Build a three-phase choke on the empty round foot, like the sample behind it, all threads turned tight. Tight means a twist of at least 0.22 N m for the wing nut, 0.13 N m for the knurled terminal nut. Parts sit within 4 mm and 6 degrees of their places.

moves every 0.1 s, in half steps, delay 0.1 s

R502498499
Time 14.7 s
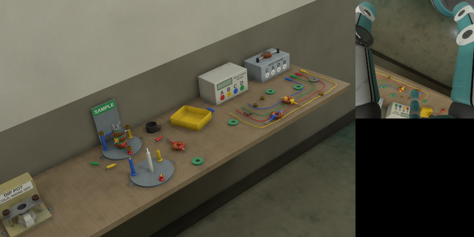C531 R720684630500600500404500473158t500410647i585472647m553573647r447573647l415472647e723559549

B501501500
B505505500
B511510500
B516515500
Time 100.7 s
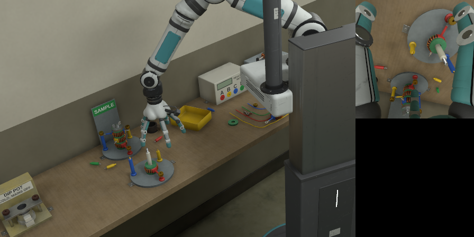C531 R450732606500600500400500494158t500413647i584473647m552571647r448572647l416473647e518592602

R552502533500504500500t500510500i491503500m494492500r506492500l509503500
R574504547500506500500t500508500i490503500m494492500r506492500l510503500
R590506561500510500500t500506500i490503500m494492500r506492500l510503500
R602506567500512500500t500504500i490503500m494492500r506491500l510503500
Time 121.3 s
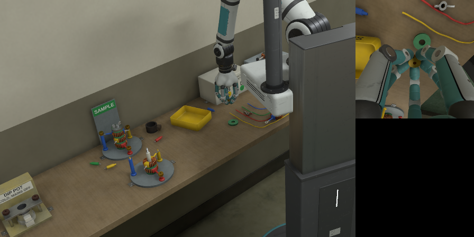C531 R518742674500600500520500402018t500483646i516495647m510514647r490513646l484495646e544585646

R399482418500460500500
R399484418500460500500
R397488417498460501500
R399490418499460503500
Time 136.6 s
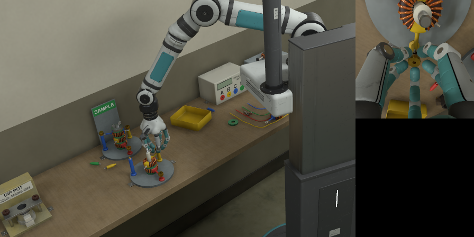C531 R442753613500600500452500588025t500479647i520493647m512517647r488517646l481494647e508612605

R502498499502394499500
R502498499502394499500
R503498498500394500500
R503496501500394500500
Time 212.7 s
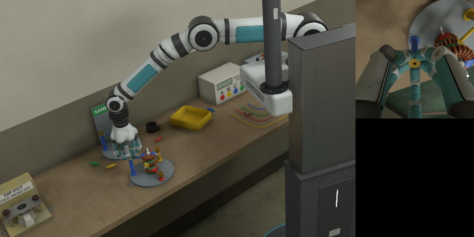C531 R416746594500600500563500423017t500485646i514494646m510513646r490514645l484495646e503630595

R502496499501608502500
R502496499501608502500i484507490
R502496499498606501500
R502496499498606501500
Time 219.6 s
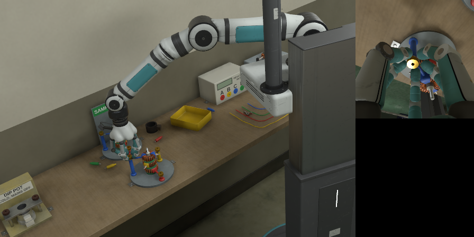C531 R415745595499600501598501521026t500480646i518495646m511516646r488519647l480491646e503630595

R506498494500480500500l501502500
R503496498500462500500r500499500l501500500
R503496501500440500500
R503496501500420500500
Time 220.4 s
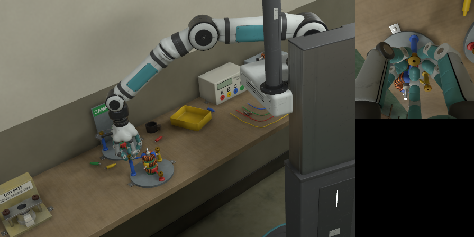C531 R416745594500600500541500591025t500479647i519494647m512517646r488516647l481493647e503629595

R503498501500394500500
R503498501500394500500
R503498501500394500500
R503498501500402500500
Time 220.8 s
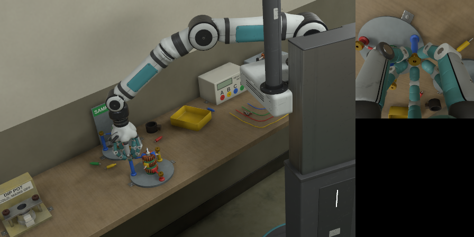C531 R416745594500600500473500596025t500479647i519494647m512517646r488516647l481493647e503629595

R503500501500416500500
R503500498500440500500
R503498498500470500500
hold
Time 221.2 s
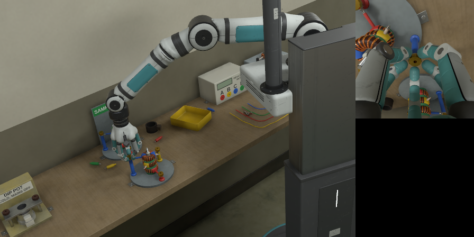C531 R416746594500600500422500563025t500479647i519494647m512517646r488516647l481493647e503629595

hold
R503498501500504500500t500502500i498500500m500499500r501499500l501501500
R503498501500508500500t500506500i495501500m497496500r503496500l505502500
R503498501500518500500
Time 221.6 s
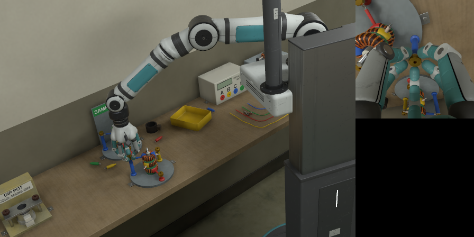C531 R416746594500600500420500560025t500480647i519494647m512517646r488516647l481494647e503629595

R503498501500530500500t500506500i495502500m497496500r503496500l505502500
R503498501500552500500t500502499i498501499m499499499r501499499l502500499
R503500501500574500500t500507496i492504495m495493495r505493495l508502495
R503500501500590500500t500512493i485507491m490488491r508487491l515503491
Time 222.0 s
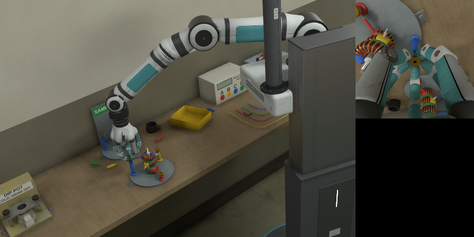C531 R416746594500600500443500582019t500483648i516493648m511514647r491514647l484496647e503630595

R503498501501600502500t500515492i482510488m487485489r510483489l519504489
R503498501501606502500t500514492m486487489r507482489l518501490
R503496501500604500500i485513489m484490490l518498490
R501496502500592500500i487516490m482492490r503480490l519493491
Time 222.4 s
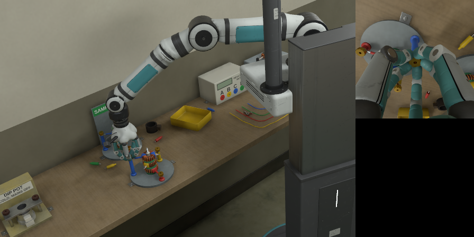C531 R416746594500600500504500600016t500484647i512490646m514509646r495515646l485501645e503629595

R501496502501574502500i489519490m480493490r499479490l519489491
R504496502501542502500i492521491m481495491r497478490l521487490
Ri493521492m480496491r496476490l522489489
R506496501500504500500
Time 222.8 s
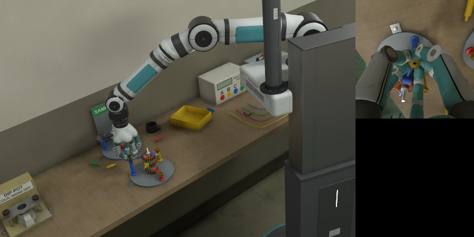C531 R415746594500600500553500585016t500485647i510488645m513508645r498516645l484498646e503630595

hold
Rm480496491r497476489
Rt500511494i493514494m487494493r501483492l517498491
R506494501t500504498i498504498m495499498r500494498l506498497
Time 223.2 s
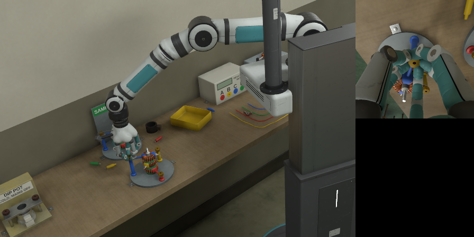C531 R415746594500600500554500584015t500484647i510488645m512509645r497516646l484497647e503630595

Rt500499500i501500500m501500500r500501500l500499500
Rl499499500
R503490501i501501500m500501500r498501500
R500480500t500500499m499501500l499499500
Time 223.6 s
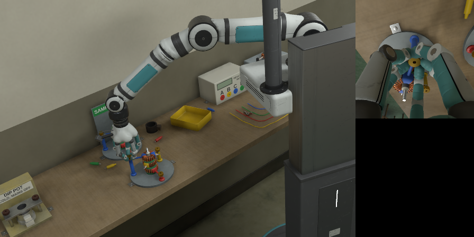C531 R416746594500600500554500584019t500482648i511486645m514509646r498517646l482497647e503629595

R498466501t500498499i502501499m501503499r497502500l498499499
R510454508t500494499i507501500m503507500r494504500l494497499
R525448520t500494500i509501501m502508501r492504501l494497500
R546454537i509504501m500507501r492502501
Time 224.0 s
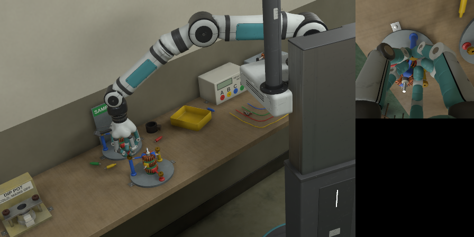C531 R416738595500600500554500584026t500478646i516488645m515514645r493519646l479495646e505620596

R562466550t500498500l498498501
R560482547i503503501r497500501
R544492534m500501501r498500500l500499500
R523498516
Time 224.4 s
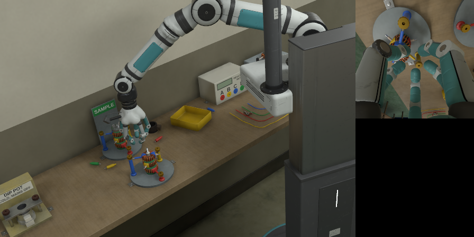C531 R428732605500600500554500584033t500475647i523491647m515519646r486521647l476493647e510607601

R508498504m500501500
hold
hold
hold
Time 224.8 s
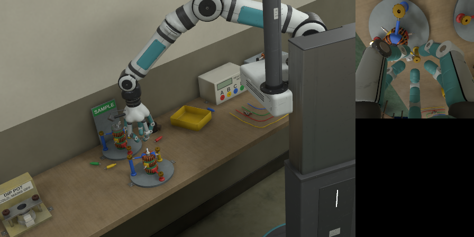C531 R429732606500600500554500584034t500475646i523492647m515520646r486521647l476493647e510607601

hold
hold
R502500499
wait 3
Rt500497501i505499501m502503501r498502501l496498502
Rt500481505i526492506m511515505r489515505l480493505
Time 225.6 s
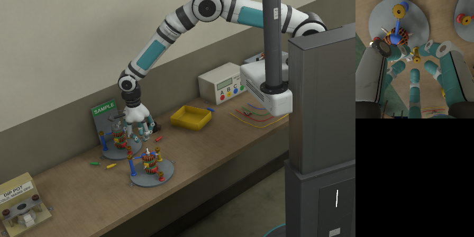C531 R429733606500600500554500584034t500475647i523492647m515520646r486521647l476493647e510607601

Rt500460506i552484503m524534506r475534506l442481501
Rt500447501i577475485m530542501r469542501l423475486
Rt500453495i564479478m528539495r472538495l440481483
Rt500473494
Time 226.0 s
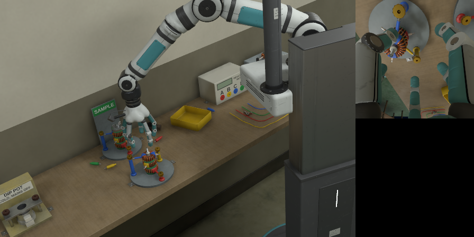C531 R429733606500600500554500584124t500428652i586472647m540556652r460556652l413472647e510607601

Rt500489496i516495488l487496491
Ri507498494m503504498l489496491
hold
R511498505t500508500m498497500r501498500
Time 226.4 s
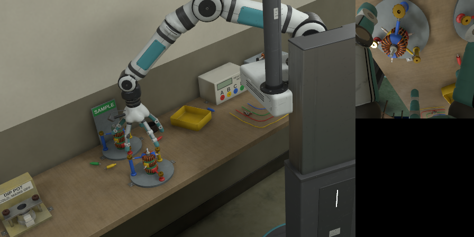C531 R429733606500600500554500584158t500410647i611464631m553573647r448572647l392465634e510607601

R522498515t500512500m496494500r504495500
R540498531500498500500t500512500m495492500r505493500
R558500548t500508499m494492499r506492499
R577500562498498501500t500506499m494492499r506492499
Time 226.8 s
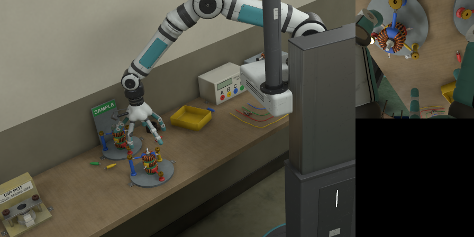C531 R433733610500600500554500584147t500421647i613463629m549567647r451567647l387463629e511604603

R590500575500498500500t500504500m494492500r506492500
R596502581500498500500t500504500m494492500r506492500
R599504581500496500500t500505500m493491500r506491500
R599502581t500507500m493491500r507491500
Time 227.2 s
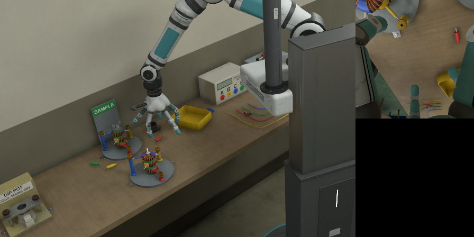C531 R454734627499600500552501585123t500429647i613463629m540555646r460556647l387463629e520592614

R598502580502496499500t500508500m493491500r507491500
R598502580502496499500t500508500m493490500r507491500
R598504580502496499500t500507500m493490500r507491500
R599504581502496499500t500507500m493490500r507490500
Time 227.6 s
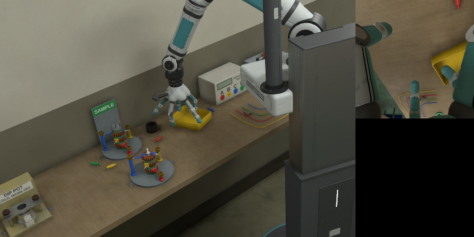C531 R472734643499600500550500587102t500437647i613463629m533546646r467546647l387463629e526587622

R599504581499496498500t500508500m493490497r507490497
R598502580499496498500t500509500m493490492r507490493
R599504578502496499500t500510500m495494494r506491491
R599504578503494501500t500510499m497496494r503495494
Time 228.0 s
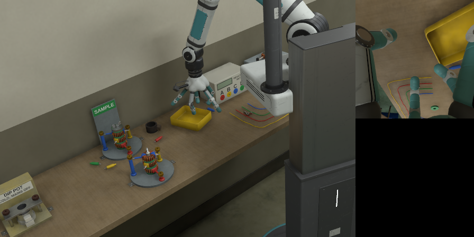C531 R493736661500600499547501588075t500447647i613463629m524533643r475534644l387463629e535584634

R598504580t500511495r501498497
R598504580502496499500t500511491
R599506578501496497500t500500501i499500500m499499499r501499499l501500501
R598506580501496497500t500499500i500500499m500500499r500500499l500500499
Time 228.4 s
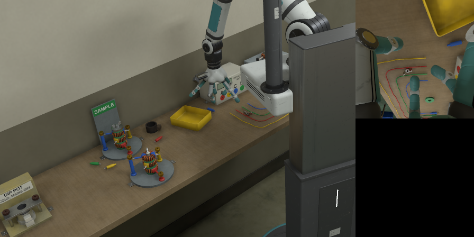C531 R514737679499600500544500590058t500461642i613463629m521529637r479529638l387463629e546583645

R597506582502496499500t500502497i501500499m501500500l500500499
R599506581502496499500t500503497i501500500m500499500l501500500
R598508580500496500500t500503496i501500500m500500501l499500499
R598510580500496500500l500500501
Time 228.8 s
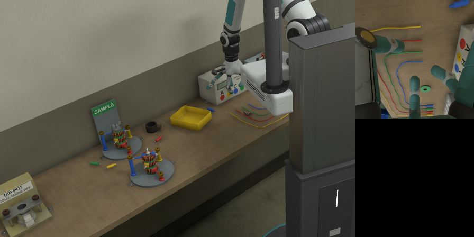C531 R537739699500600500541500591057t500462640i613463629m521529637r479529637l388464629e561586658

R598510580502496499500
R598510580502496499500t500501499l500500501
R598512580502496499500
R596516578502496499500
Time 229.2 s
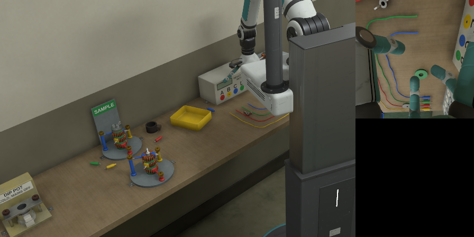C531 R558742717499600500538501593056t500464637i613463629m521529638r479529637l388463630e574592667

R596522578l499500499
R587530570502498499500
R571542557502498499500l498499498
R546548537502498499500
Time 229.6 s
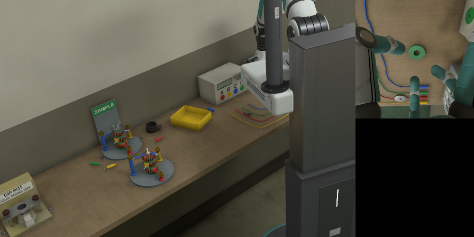C531 R575747731499600500536500593056t500464637i613463629m521529638r479529637l389464631e582600674

R523548516
R505534504l499500499
R499514498
hold
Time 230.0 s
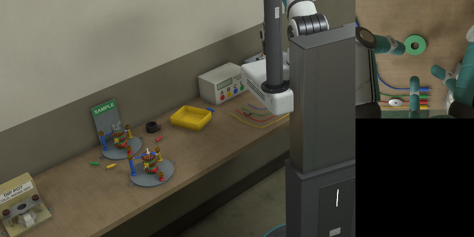C531 R581757737500600500535500594056t500464637i613463629m521529638r479529637l388463630e586610679

hold
R502498499l498499498
R502506499t500502498m500499499
R502516499t500501500i499500501m500500499r501499500l499500499
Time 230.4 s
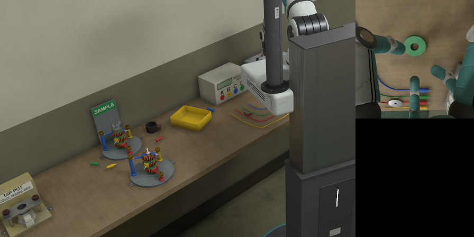C531 R581757737500600500535500594056t500464637i613463629m521529638r479529637l388464630e586610679

R501532497t500501499i499500500r501499499l499500499
R501550497r501499500
R501556497t500500501l501500501
R502550499t500500501i501500499l502501502
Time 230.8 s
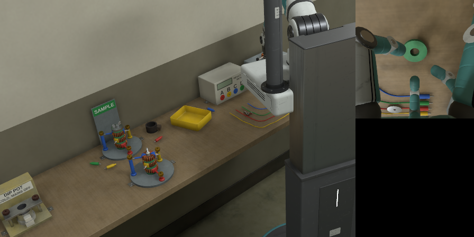C531 R581764737500600500535500594054t500466636i610464632m521529637r480528636l387464629e585616681

R502538499m499499500r500500499
R501524497t500500499l501500501
R501512497t500501498i505498496r500501500l498499498
Rt500499500i504499496r500500501l499500499
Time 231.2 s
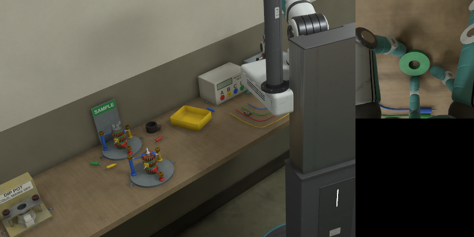C531 R581772737500600500535500594053t500466635i608465633m520528636r480528636l389464631e585623683

Rt500500501i503499497r500500501
Rt500500501i499500500m500500501l501500501
Ri498500501m499500500r501500500
Rt500503499i498501502m498498499r502498499
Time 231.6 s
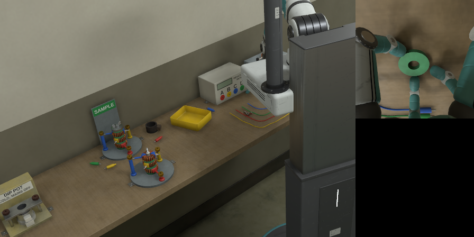C531 R581772737500600501535499594052t500466635i610464631m520528636r480527635l390464632e585623683

Rt500506497i497501503m497495497r504496497l502501501
Rt500509495i495502504m495493496r505493496l505502504
Ri494502505l506502505
R501502497t500506496i494502505m496495496r504494496l506502505
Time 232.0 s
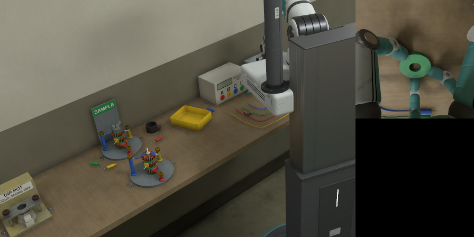C531 R581773737500600501535499594042t500472632i607465634m517523633r483524633l392465633e585624683

hold
Ri494502505l506502505
hold
Rt500507497i494502505m497497498
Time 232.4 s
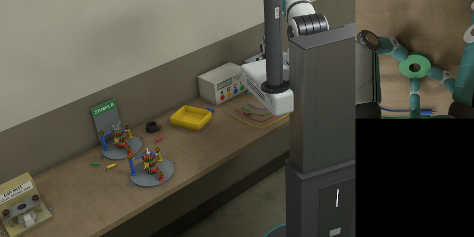C531 R581773737500600500535500594042t500471632i607465635m517523631r483524632l392465634e585624683

Rl508502506
R502492496
R501474497i493502505
R493454490500498500500
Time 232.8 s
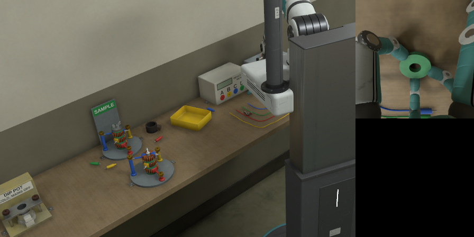C531 R581771737500600500535500594042t500471632i602467639m517523631r483524632l398467639e585622682

R477436477
R456430455500496500500i497501502r503495497l502501501
R433434434500496500500
R417444421500494500500i497501502l502501501
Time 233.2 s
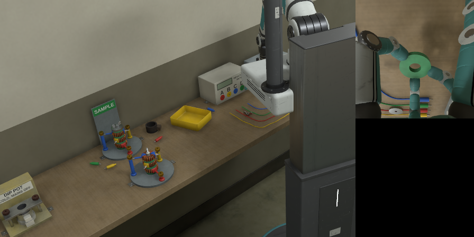C531 R572757728500600500533500594042t500472632i598468641m517523631r483524632l402468641e580606677

R411452415500494500500t500507496l504501502
R411458412500494500500
R411464412498492501500l504501502
R410468411498492501500l504501502
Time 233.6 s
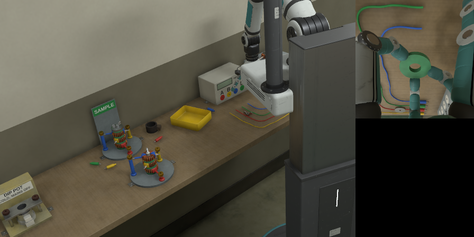C531 R553748709500600501528499596042t500472632i596469642m517523631r483524632l405469643e567594666

R409470412498492501500
R409472412498492501500l504501502
R409476412498492501500
R409478412498492501500
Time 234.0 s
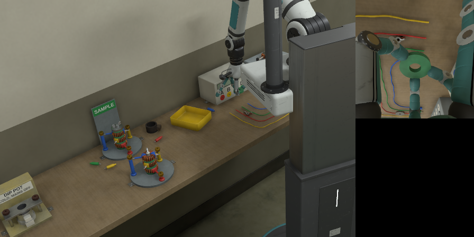C531 R532742690500600500522500597042t500472632i596469642m517523631r483524632l409470645e554586655

R409478409498490501500
R409478409500490500500
R408480410501492502500
R408484410499492503500
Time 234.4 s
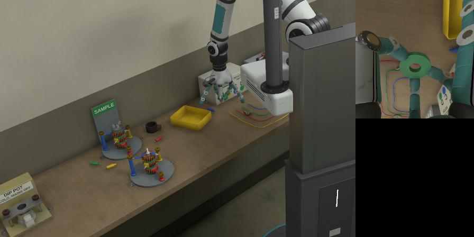C531 R512738670501600501516499599042t500472632i596469642m517523631r483524632l410470645e543583641

R408484410498490501500
R406484411498490501500
R408486410498492501500
R408486410498492501500t500507495m497497499r502494498l501501500
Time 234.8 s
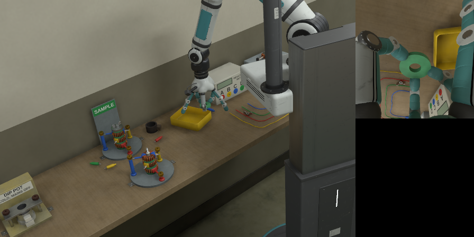C531 R492735651501600501509499600042t500472632i596469642m517523631r483524632l410470645e533582627

R406488411498492501500
R408490410498492501500
R409492409499492503500
R408492410499492503500
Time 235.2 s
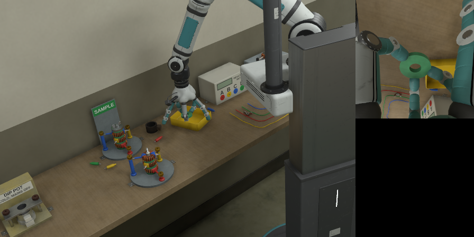C531 R471733631500600501503499600042t500472631i596469642m517524632r482524632l411471645e525585615

R408494410498492501500
R408496410498492501500
R406500408498492501500
R411504412498494501500
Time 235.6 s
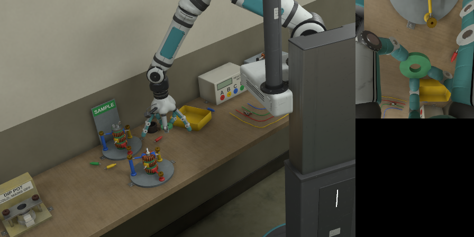C531 R453733614501600500498500600042t500472631i596469642m517524632r482524632l411471645e519591607

R419508419499496503500
R434514436499496503500
R456520455
R477518477500498500500
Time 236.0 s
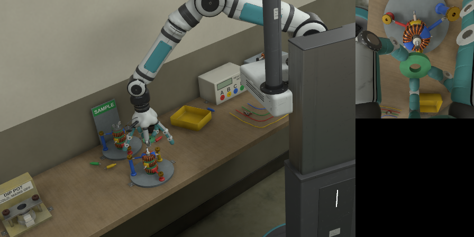C531 R436736597500600500494500600042t500472631i596469642m517524632r482524632l411471645e511604597

R492506491
R500498500m496496498r504495497
hold
hold
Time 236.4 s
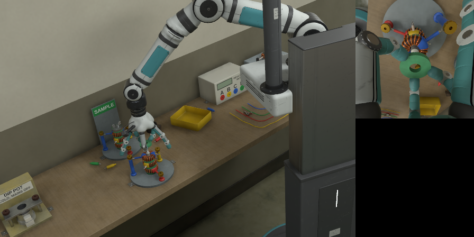C531 R434738596500600500494500600042t500472631i596469642m517524632r482524632l411471645e510606596

hold
R502512499
R502526499
R502536499
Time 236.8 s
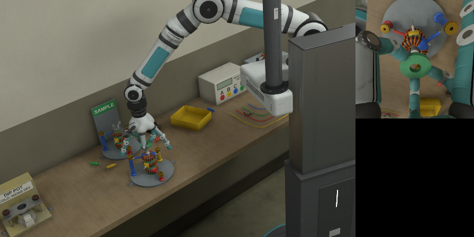C531 R434739596500600500494500600042t500472631i596469642m517524632r483524632l411471645e510607596

R503538501
R503532501
R503522501
R503512501
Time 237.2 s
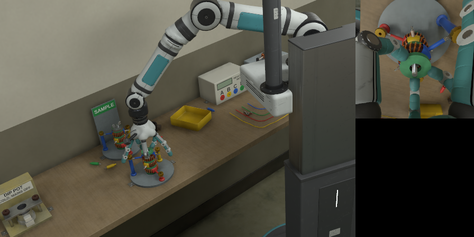C531 R434748596501600500494500600042t500472631i596469642m517524632r483524632l411471645e507613596

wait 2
R502498499t500505497m497497498r503496498
Rt500502499m499499499r501498499
R502496499t500499500m501500500r499500500
R503492501m500501500r500501500
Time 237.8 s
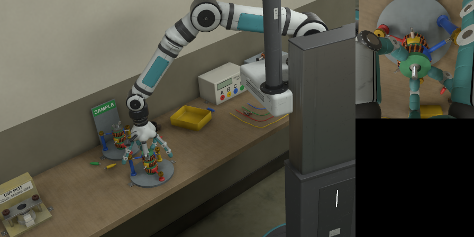C531 R434748596500600500494500600043t500472632i596469642m517524632r482524632l411471645e507613596

R503480501t500499500m500501500r500501500
R504462499t500499500m500501500r500501501
R511444505t500497501m502503502r498502503
R524434515t500493506i505498496m504505507r496506508l492497496
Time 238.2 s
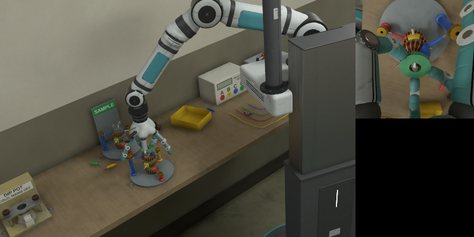C531 R435741596500600500493500600047t500469632i596469642m518525633r481526634l411471645e509607596

R550440536500498500500t500494507i509497494m504505507l487496492
R575454556500496500500i513496490r498503504l487496492
R594468570500496500500i510497492l487496491
R600478576500496500500i508498493
